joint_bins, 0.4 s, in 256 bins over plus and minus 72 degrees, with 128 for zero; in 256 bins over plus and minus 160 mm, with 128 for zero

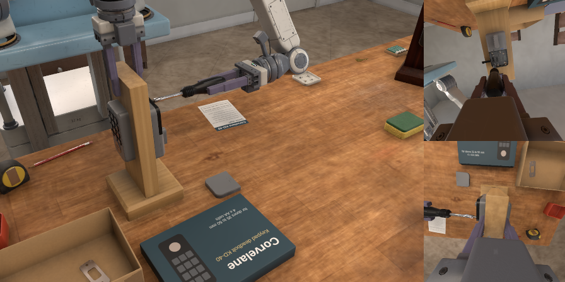R joints -24 30 87 0 62 24, 708 10 285, 0 0 -100, 1 -100 0, 35. L joints 32 67 84 60 104 20, 690 200 220, -1 -100 -1, 100 -2 8, 33. Torso joints 726. Camera 1365 -194 649, -69 41 -60, 52 86 -1

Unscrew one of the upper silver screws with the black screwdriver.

128 128 128 128 128 128 80 128 127 129 127 127 218 73 128
